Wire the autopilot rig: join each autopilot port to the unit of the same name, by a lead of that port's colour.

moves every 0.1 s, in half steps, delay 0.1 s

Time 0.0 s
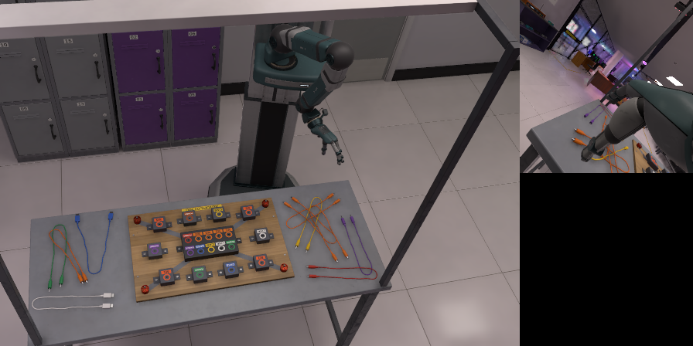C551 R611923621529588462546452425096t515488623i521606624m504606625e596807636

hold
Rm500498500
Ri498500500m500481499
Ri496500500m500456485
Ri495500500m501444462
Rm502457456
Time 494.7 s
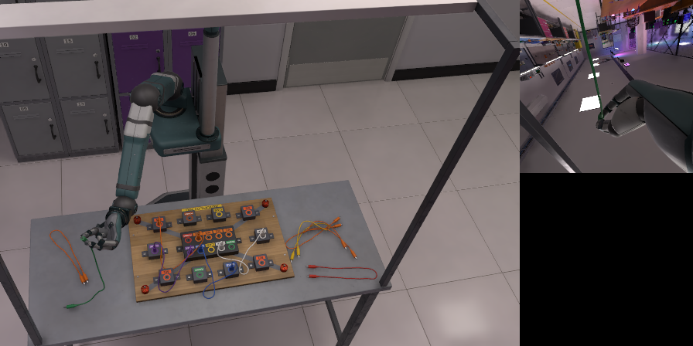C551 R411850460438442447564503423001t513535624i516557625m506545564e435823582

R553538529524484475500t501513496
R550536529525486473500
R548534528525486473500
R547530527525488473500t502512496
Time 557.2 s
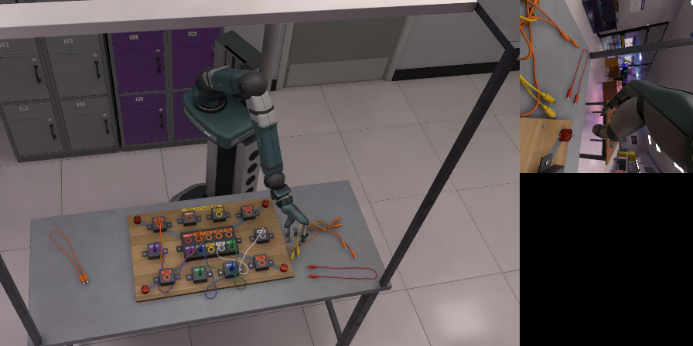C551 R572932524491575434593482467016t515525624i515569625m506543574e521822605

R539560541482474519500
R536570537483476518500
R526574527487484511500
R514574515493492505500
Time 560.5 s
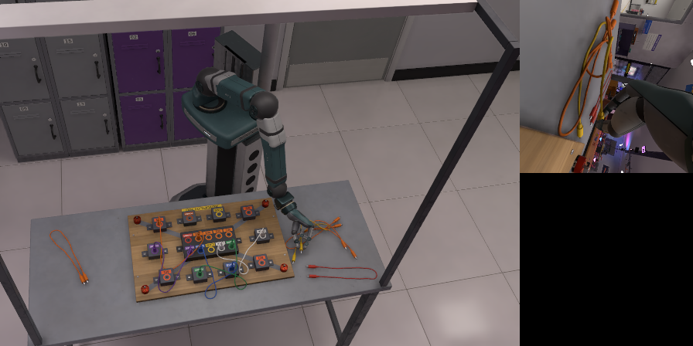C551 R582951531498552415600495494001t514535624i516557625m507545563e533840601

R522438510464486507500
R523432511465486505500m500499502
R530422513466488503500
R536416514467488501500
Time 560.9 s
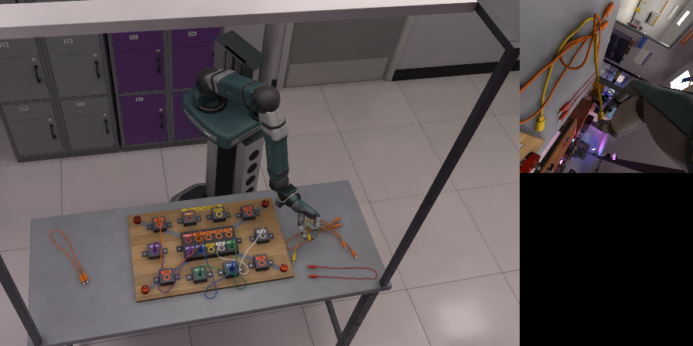C551 R587936533505529405600499505001t514535624i516558625m507545564e534836604

R539410513468490500500
R540410514469490498500
R538410515470492496500i501495499
R534408513468494495500i501496499
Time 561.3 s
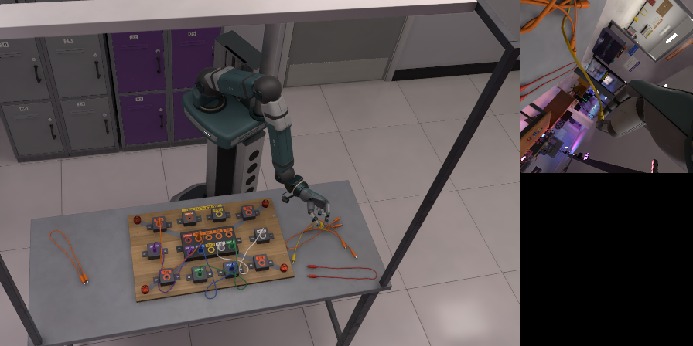C551 R596917536513507401599500513001t514535624i516558625m507544565e535829609

R529408510464496495500t501505499i501495499
R524412507461498496500
R520412505462500494500t501506498i501494498m500501499
R519410504465502493500t501507498i501492497
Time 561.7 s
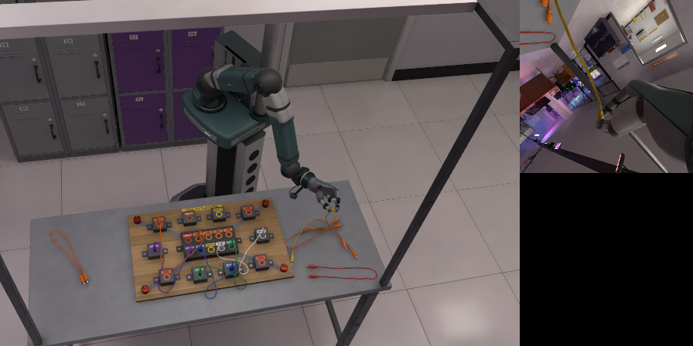C551 R601897538515481403599501515001t515535624i516558625m507544565e534825613

R514404504468502495500t500503499i500496498
R510398503476502498500t500505498i500495498
R505396503485502498500t501506498i501494498m500500499
R503396502492500498500t501504499i501496499
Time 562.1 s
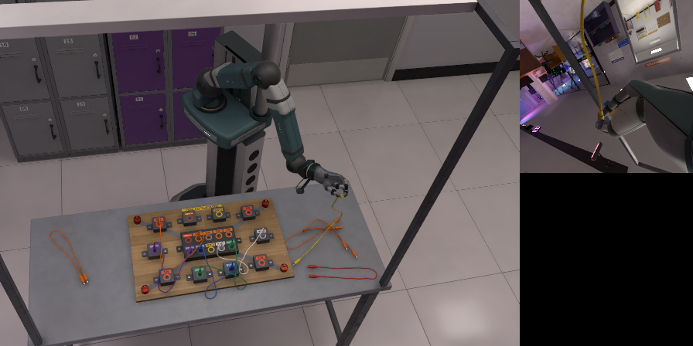C551 R604875539513462409599501514001t514535624i516558624m507545564e532819617

R502396501497500498500m500499500
R500394500t500504499m500499501
R499394502
R499394502
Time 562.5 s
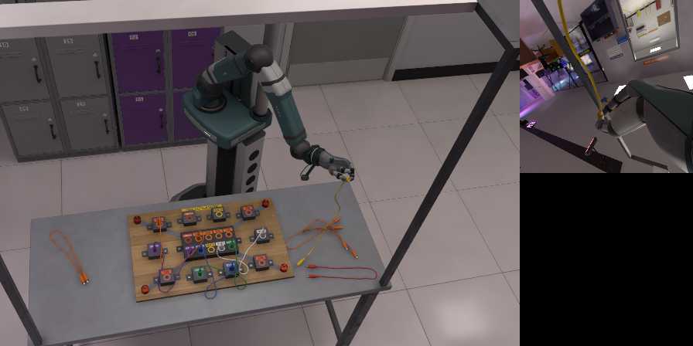C551 R604853539513459410599500514001t514535624i516558625m507544564e525808624

R500394500
R500394500
R500396500
R500400500
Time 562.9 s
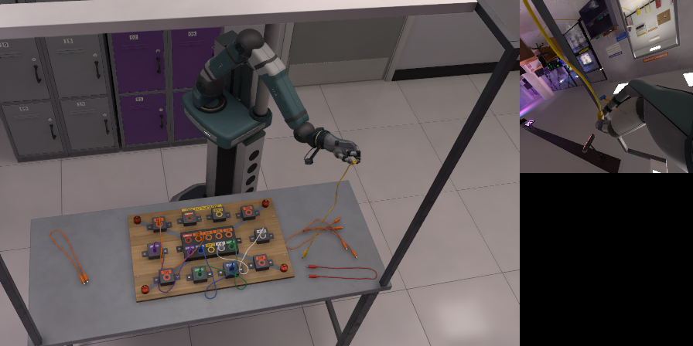C551 R604831539513459410599500514001t514535624i516558625m507544564e516800632

R500416500
R499440502
R501466503
R502486501
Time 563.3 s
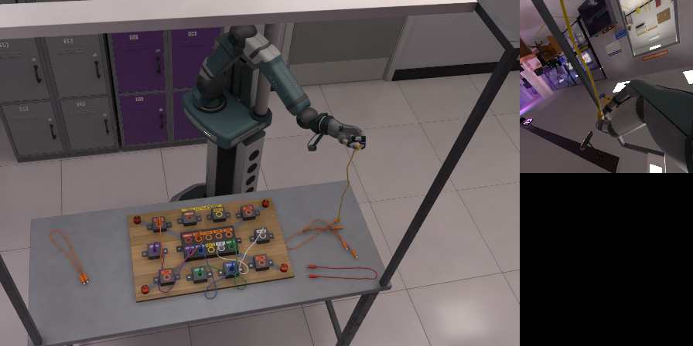C551 R604815539513459410599500514001t514535624i516558625m507544564e510795638

hold
R500500500
hold
hold
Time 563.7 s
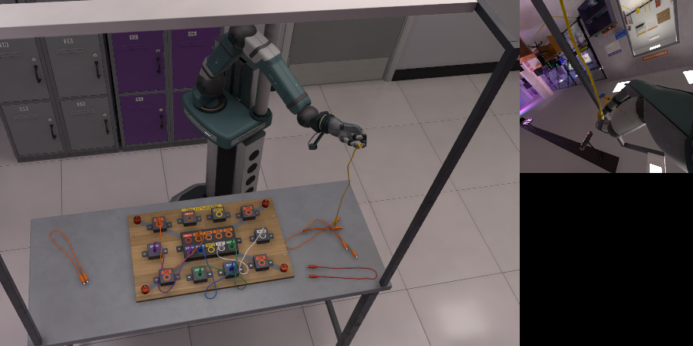C551 R604815539513459410599500514001t514535624i516558625m507544564e510795638

hold
hold
hold
hold
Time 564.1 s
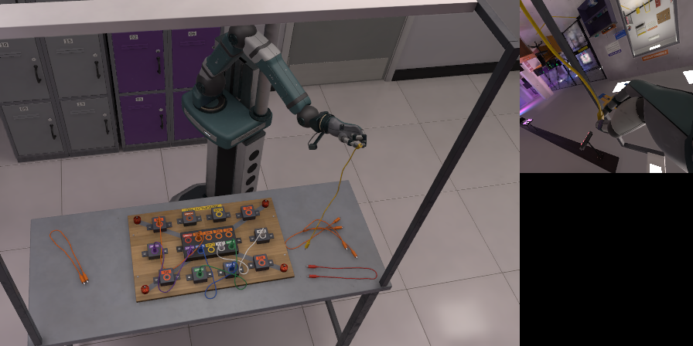C551 R604815539513459410599500514001t514535624i516558625m507544564e510795638

hold
hold
hold
hold
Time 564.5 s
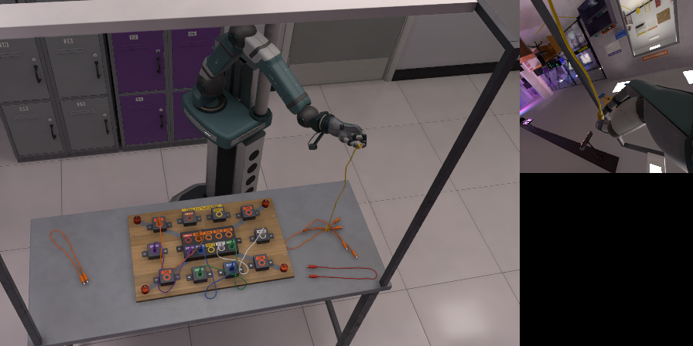C551 R604815539513459410599500514001t514535624i516558625m507544564e510795638

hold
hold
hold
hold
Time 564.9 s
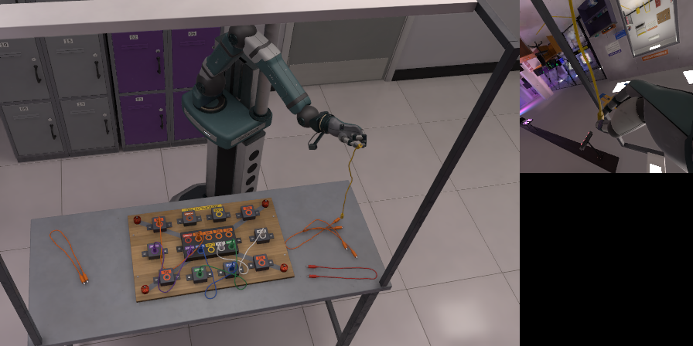C551 R604815539513459410599500514001t514535624i516558625m507544564e510795638

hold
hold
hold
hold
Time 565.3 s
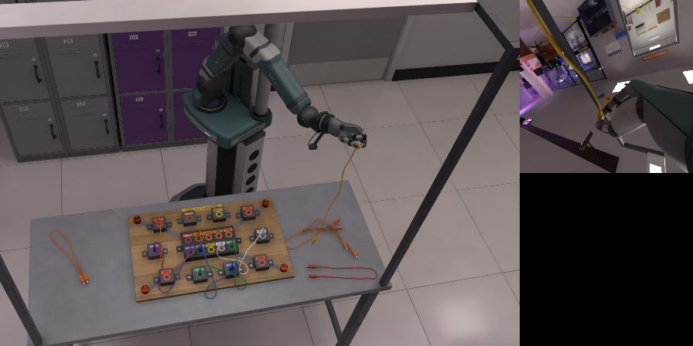C551 R604815539513459410599500514001t514535624i516558625m507544564e510795638

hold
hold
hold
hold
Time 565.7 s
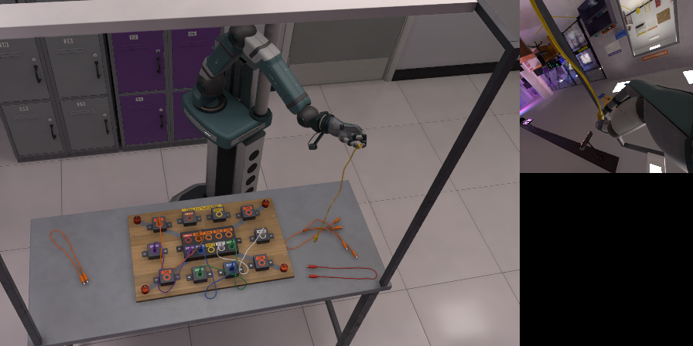C551 R604815539513459410599500514001t514535624i516558625m507544564e510795638

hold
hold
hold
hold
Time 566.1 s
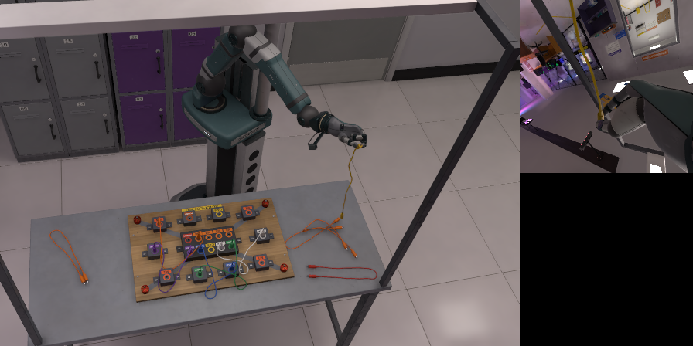C551 R604815539513459410599500514001t514535624i516558625m507544564e510795638

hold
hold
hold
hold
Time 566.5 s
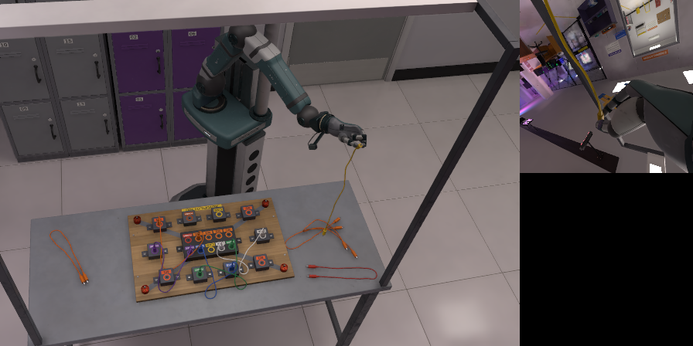C551 R604815539513459410599500514001t514535624i516558625m507544564e510795638

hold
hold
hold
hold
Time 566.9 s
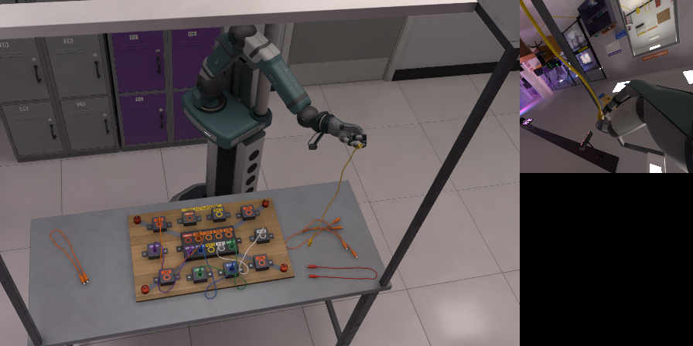C551 R604815539513459410599500514001t514535624i516558625m507544564e510795638

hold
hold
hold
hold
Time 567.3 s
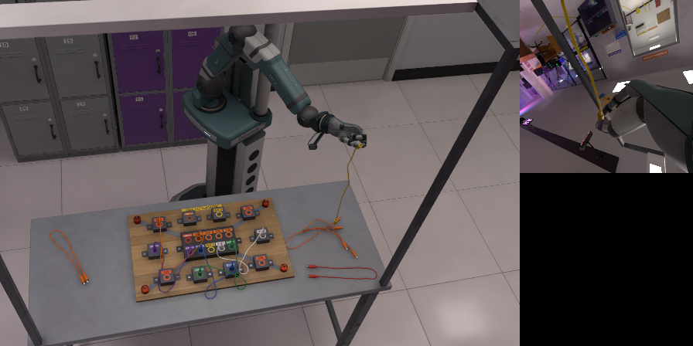C551 R604815539513459410599500514001t514535624i516558625m507544564e510795638

R500488500
R500472500
R499450502
R499432502
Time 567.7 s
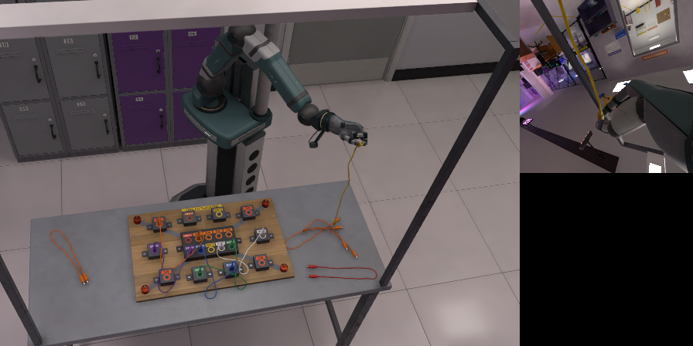C551 R604811539513459410599500514001t514535624i516558625m507544564e509795639

R499424502
R499424502
R500440500
R500460500
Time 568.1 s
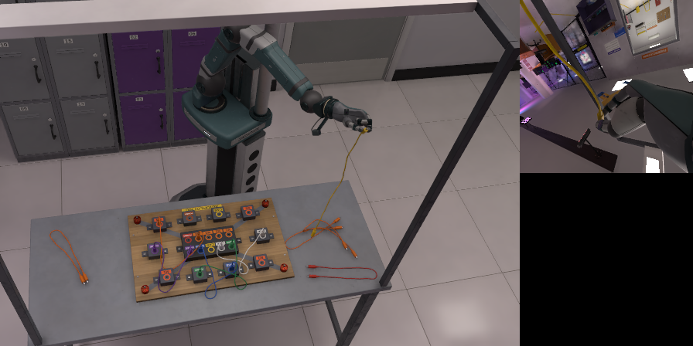C551 R604796539513459410599500514001t514535624i516558625m507544564e506793642

R500482500
hold
hold
hold
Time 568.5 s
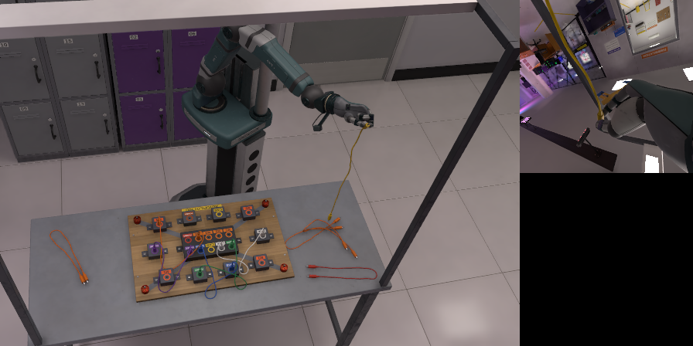C551 R604792539513459410599500514001t514535624i516558625m507544564e505792642

hold
hold
hold
hold
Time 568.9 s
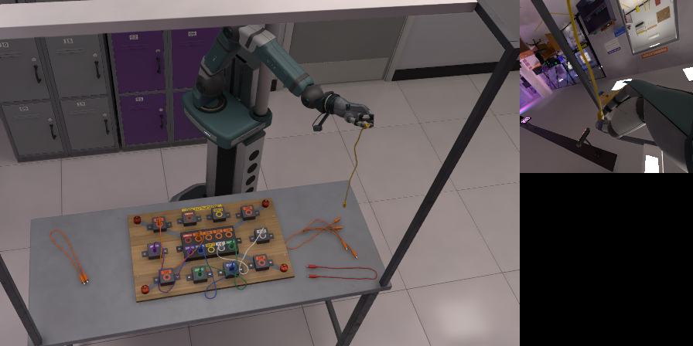C551 R604792539513459410599500514001t514535624i516558625m507544564e505792642

B498500495
B494500483
B488500466
R500500500 B483501450
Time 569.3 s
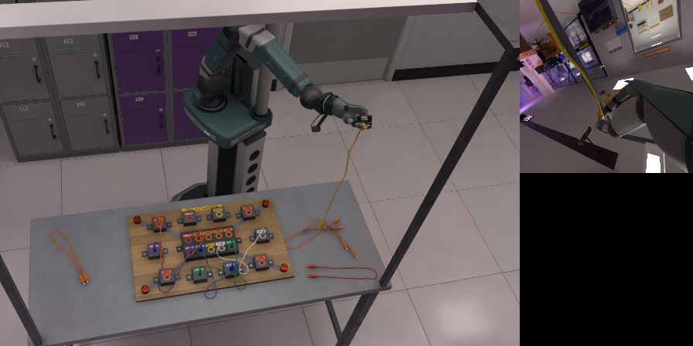C551 R601792537510459409599500511001t514535624i516558625m507544564e505792643

R498500499 B478501439
B476502432
B475502430
B476502432
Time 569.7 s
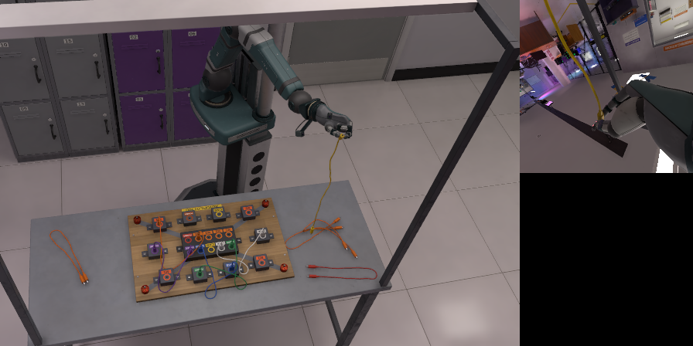C551 R582792525493459409600500492001t514535624i516558625m507544564e507792647

B478501440
B482501451
B487501464
R499500502 B493500481
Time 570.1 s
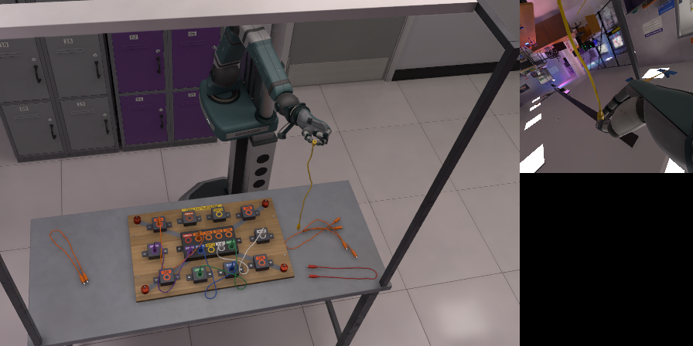C551 R563792518478459411597500476001t514535624i516558625m507544564e509792651

B495500494
R502500501 B488500500
B474500500
B460500500
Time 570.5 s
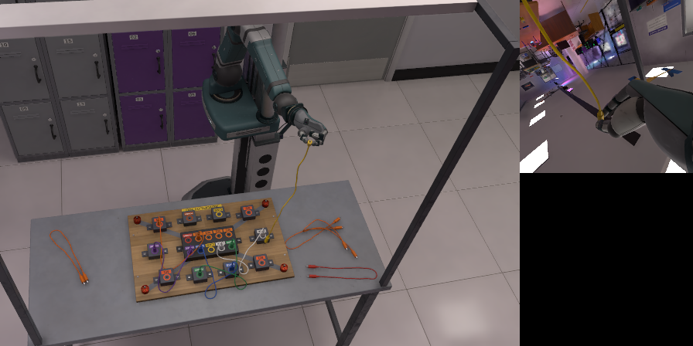C551 R563792518476459412597500474001t514535624i516558625m507544564e512792652

B449500501
B442500500
B437500500
B435500499
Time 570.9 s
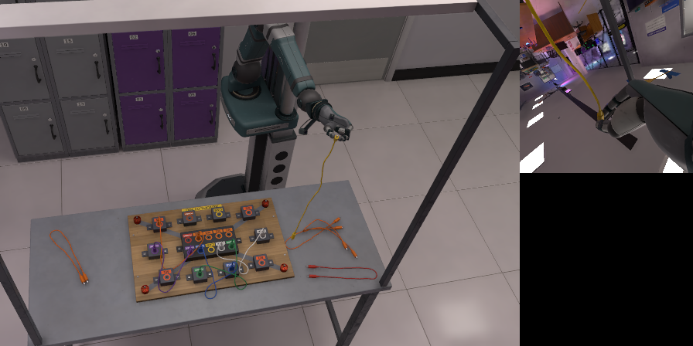C551 R584792525476459412597500474001t514535624i516558625m507544564e530792658

B436500499
B440500499
B447500500
B457500500
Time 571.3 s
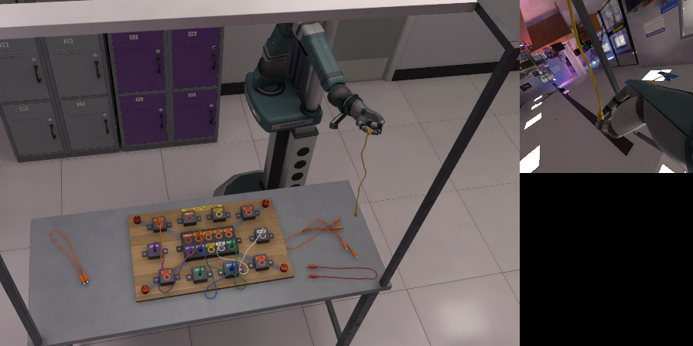C551 R609792534476459412597500474001t514535624i516558625m507544564e556792667

B469500500
B483500499
B491500498
B485500492
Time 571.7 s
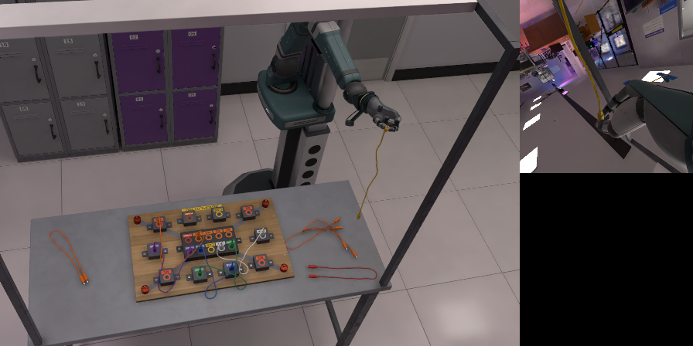C551 R620792538476459412596500474001t514535624i516558625m507544564e569792672

B470501484
B458501478
R510498503 B455501478
B463501483
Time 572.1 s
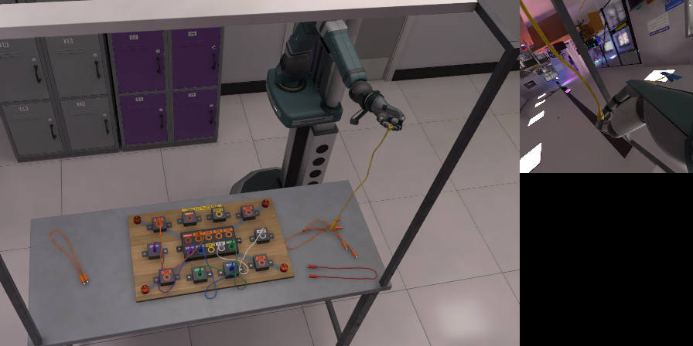C551 R625792540472459413595500469001t514535624i516558625m507544564e578792675

R492500498 B480500490
hold
hold
Rt501504500m500500501
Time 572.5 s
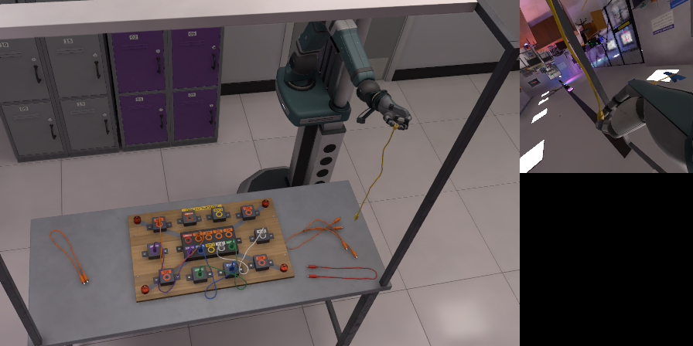C551 R627792541470459414594500467001t514535624i516558625m507544564e587792678

hold
hold
hold
Rt501505499i500494499
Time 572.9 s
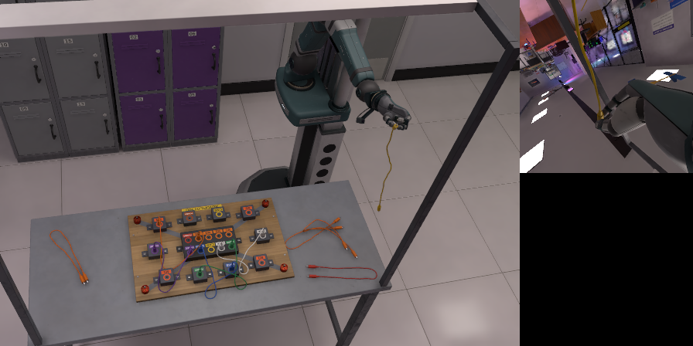C551 R627792541470459414594500467001t514535625i516558625m507544565e586792678

hold
hold
hold
Rt501506498
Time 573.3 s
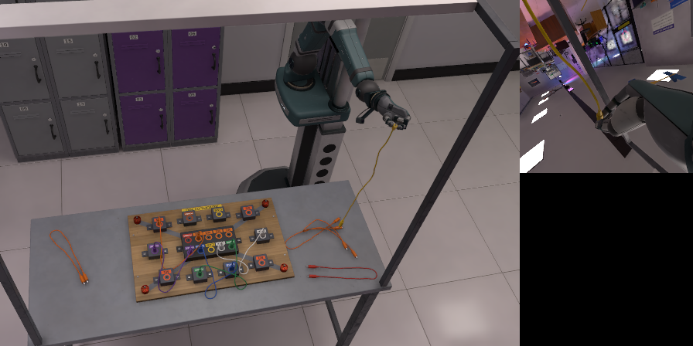C551 R627792541470459414594500467001t515535625i516557625m507544565e586792678

hold
hold
hold
hold
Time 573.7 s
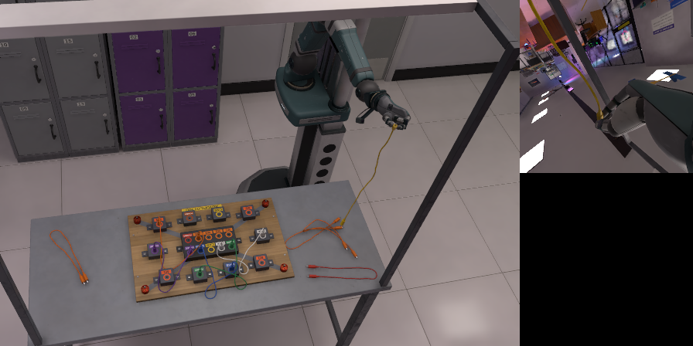C551 R627792541470459414594500467001t515535624i516557625m507544565e586792678

hold
hold
hold
hold
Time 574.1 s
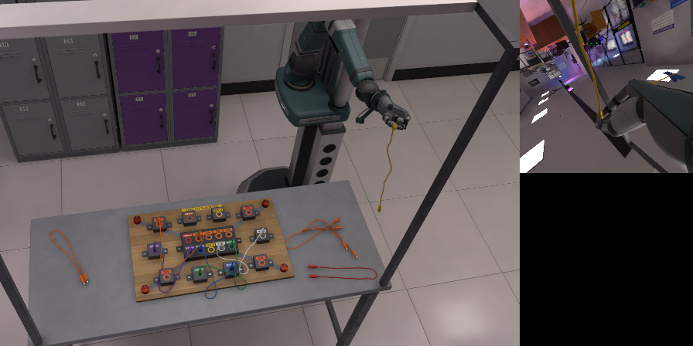C551 R627792541470459414594500467001t515535624i516557625m507544565e586792678

Rt499506498i501494498
hold
hold
hold
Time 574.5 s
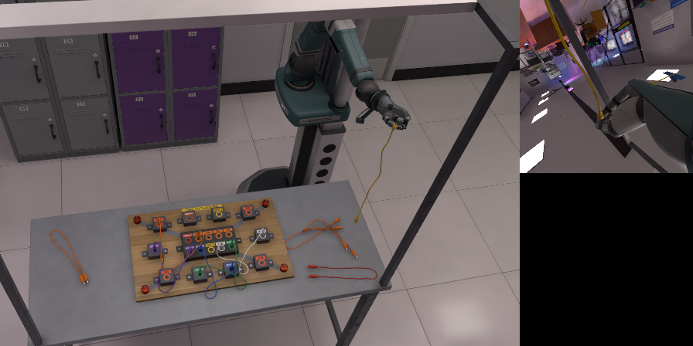C551 R627792541470459414594500467001t514535624i516557625m507544565e586792678

hold
hold
hold
hold
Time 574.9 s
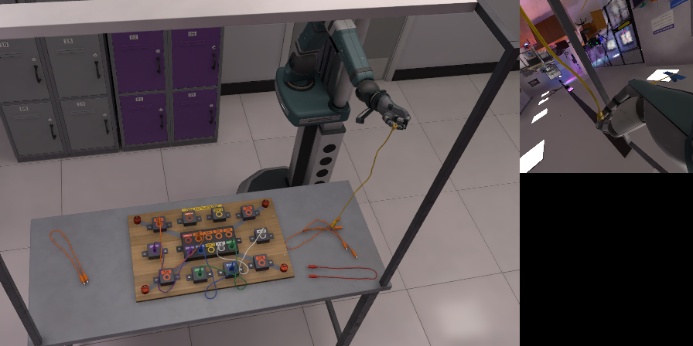C551 R627792541470459414594500467001t513535624i516557625m507544565e586792678

hold
hold
hold
hold
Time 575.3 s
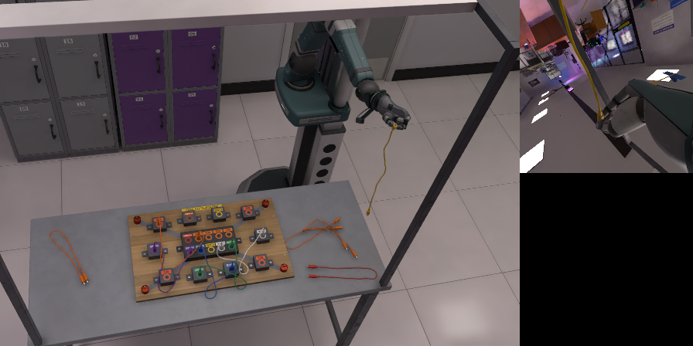C551 R627792541470459414594500467001t513535624i516557625m507544565e586792678

hold
hold
hold
R493506508
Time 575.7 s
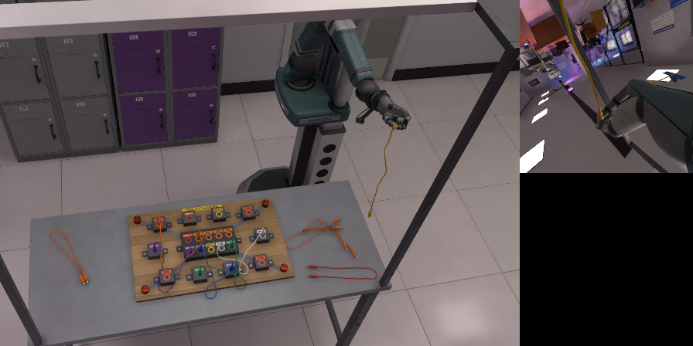C551 R627792541470459414594500467001t513535624i516557625m507544565e586792678

R485514517
R472526532500502500500
R460536544503504499500
R455544550503504499500t502506499i501494498
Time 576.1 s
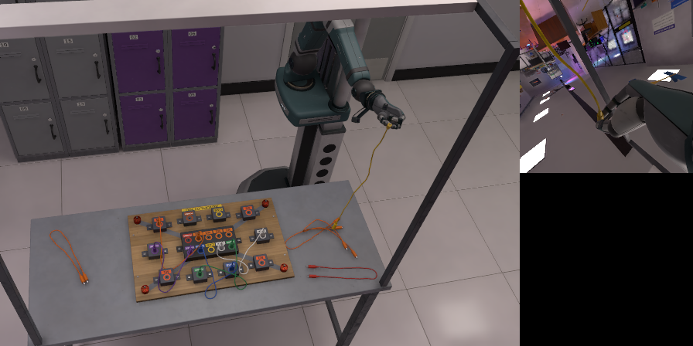C551 R623797545469460414594500466001t513535624i516557625m507544565e585791681

R452546551503504499500t502508498i501492497m500500499
R452546551501506498500t502509498i502491497m500501498
R449546551501506498500t501511497i502490497
R449548551503506499500t501512496i502489496
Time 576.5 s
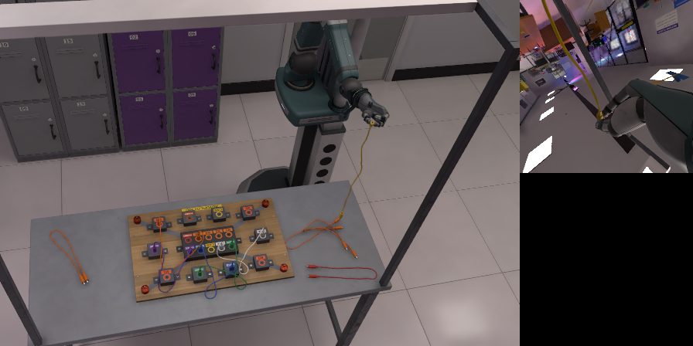C551 R614806556466461415593500463001t514535624i516557625m507545564e581789690

R449548551503506499500t502513496i502488495
R449548551503506499500
R449546551503508499500
R449546551501508498500
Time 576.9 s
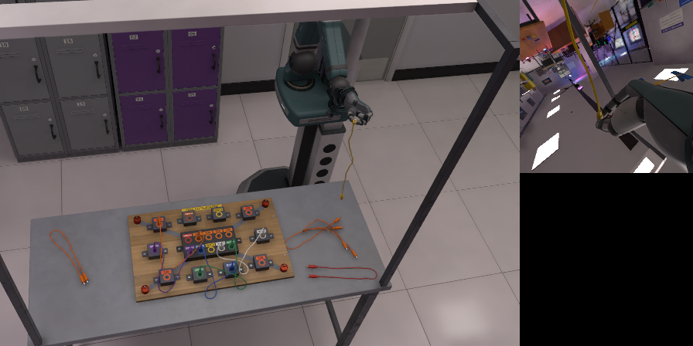C551 R603817567462463415591500459000t514536624i517556625m507545563e578788698

R450548550501508498500
R454552538504508498500
R462554526506506497500
R469558505509506496500
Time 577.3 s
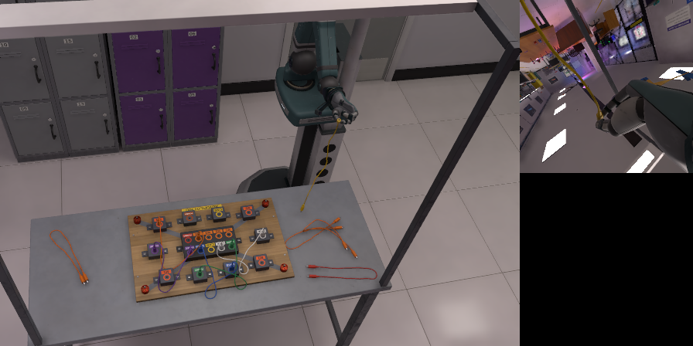C551 R594827577458465417589500455000t514535624i517556625m507545563e577787703

R475560488513504494500t501509497i500492497m500500499
R471560478519504491500t501505499i500495499
R459560478524506486500m500500501
R448556481528510484500t502506498i501494498
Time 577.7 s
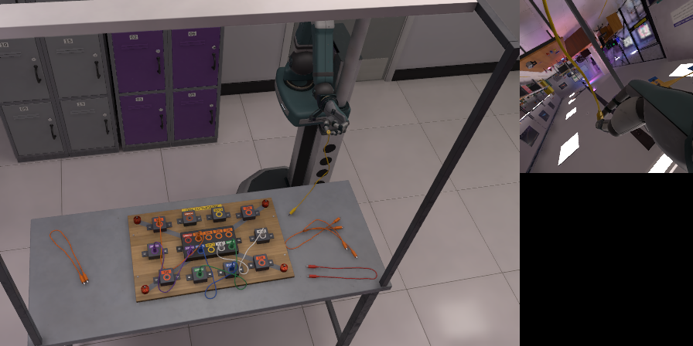C551 R588840574453477415588500452001t514535624i516557625m507545563e577788698

R440552484531512483500t502508497i501492497
R438550483532514481500t501509497i501491497
R438548483530514480500t501511497i501490497m500500499
R439546481528516479500t501512497i502489496
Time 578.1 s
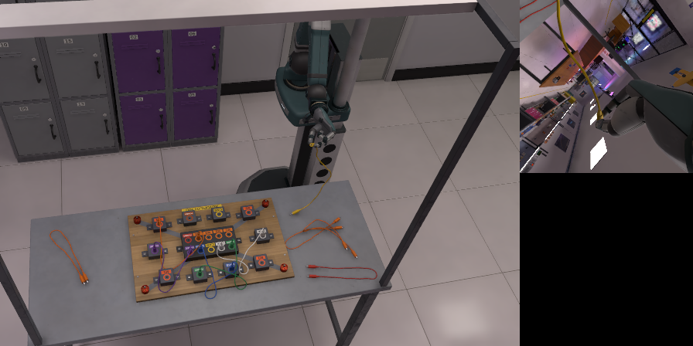C551 R576853571445502417583501445001t514535624i516557625m507545564e577788696

R442544480528516477500t501513496i502488495
R448540479526516476500
R452536479524516475500
R457532479523516472500
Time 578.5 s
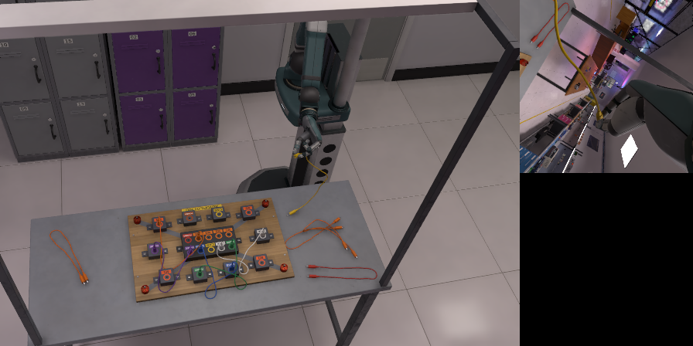C551 R564863566438527426577499436000t514536624i516556625m507545563e576788691

R459528478523516472500
R462526478521518473500
R465524477519518472500
R467524476517518471500
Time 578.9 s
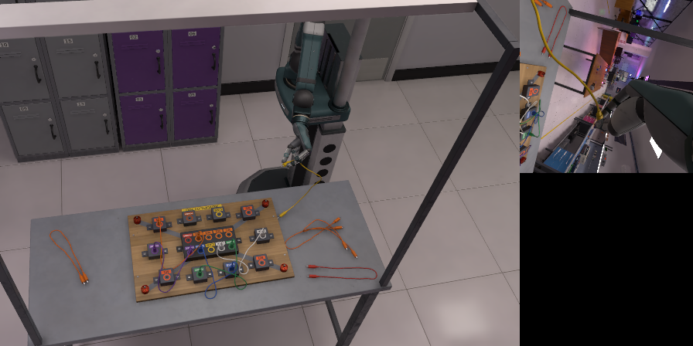C551 R556870562438550440568495426000t514536624i516556625m507545563e574790686

R467522476514520471500
R467520476514520471500
R467520476516522472500
R467522476516522472500
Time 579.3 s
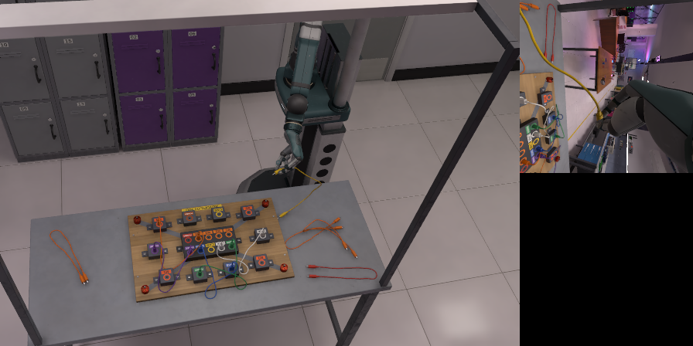C551 R549875558443569456555492417000t514536624i516556625m507545563e572792679

R467522474513522473500
R466522475512524475500
R464522474512524475500
R464524474512526475500
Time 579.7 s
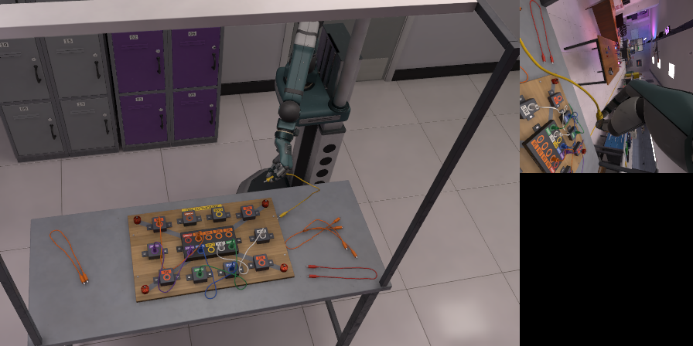C551 R543881553452583472538492408000t514536624i516556625m507545563e569795670

R465524473511526474500
R465524473508528475500
R464526474505528475500
R464528474504528477500
